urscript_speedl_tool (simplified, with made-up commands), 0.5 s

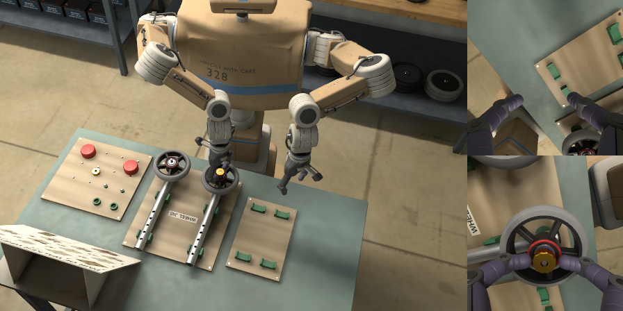R -29 1252 842, 0 100 0, 55 0 83, 31, tips 0 -24 130, 0 23 131. L 192 1173 753, 0 100 0, -73 0 -68, 57, tips 0 37 146, 0 -36 147. Base. Camera 1344, 1 81 59, 100 -1 0

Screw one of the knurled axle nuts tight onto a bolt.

right: speedl(in_tool([0.002, 0.000, 0.000, 0.00, 0.00, -2.02]), a=5)
right: rq_move(192)
right: set_thumb([0.000, 0.000, 0.000])
right: set_index([0.000, 0.000, 0.000])
left: speedl(in_tool([0.000, 0.000, 0.000, 0.00, 0.00, 0.00]), a=5)
left: rq_move(139)
left: set_thumb([0.000, 0.000, 0.000])
left: set_index([0.000, 0.000, 0.000])
set_base([0.000, 0.000, 0.000])
